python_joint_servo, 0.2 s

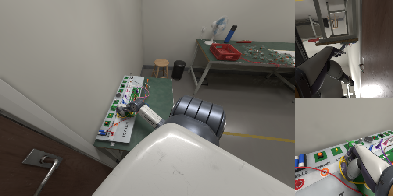R joints -8 13 10 109 33 -58 18, 497 -260 785, 17 48 -86, 96 -29 3, 0, tips 18 35 106, 19 57 108, 7 44 67, -10 42 59, -21 40 54. L joints -41 13 11 53 144 -107 56, 92 278 736, 68 -20 70, -24 85 47, 96, tips 15 12 123, 21 -106 124, 4 -106 125, -13 -107 122, -28 -104 102. Torso joints 721. Base. Head -55 48. Camera 95 -65 1430, 38 -54 -75, -82 -57 0
right.servo_j([-0.132, 0.223, 0.169, 1.894, 0.574, -1.015, 0.321])
right.gripper.move(0.000)
right.move_thumb(0.018, 0.035, 0.106)
right.move_index(0.019, 0.057, 0.108)
right.move_middle(0.007, 0.044, 0.067)
right.move_ring(-0.010, 0.042, 0.059)
right.move_little(-0.021, 0.040, 0.054)
left.servo_j([-0.714, 0.225, 0.197, 0.929, 2.515, -1.861, 0.984])
left.gripper.move(0.096)
left.move_thumb(0.015, 0.012, 0.123)
left.move_index(0.021, -0.106, 0.124)
left.move_middle(0.004, -0.106, 0.125)
left.move_ring(-0.013, -0.107, 0.122)
left.move_little(-0.028, -0.104, 0.102)
torso.move(0.721)
base.move(0.000, 0.000, 0.000)
head.move(-0.961, 0.844)

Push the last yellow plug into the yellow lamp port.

right.servo_j([-0.129, 0.223, 0.168, 1.893, 0.572, -1.015, 0.322])
right.gripper.move(0.011)
right.move_thumb(0.018, 0.028, 0.106)
right.move_index(0.018, 0.066, 0.107)
right.move_middle(0.006, 0.044, 0.076)
right.move_ring(-0.010, 0.040, 0.064)
right.move_little(-0.021, 0.039, 0.058)
left.servo_j([-0.714, 0.225, 0.197, 0.928, 2.515, -1.861, 0.984])
head.move(-0.958, 0.843)
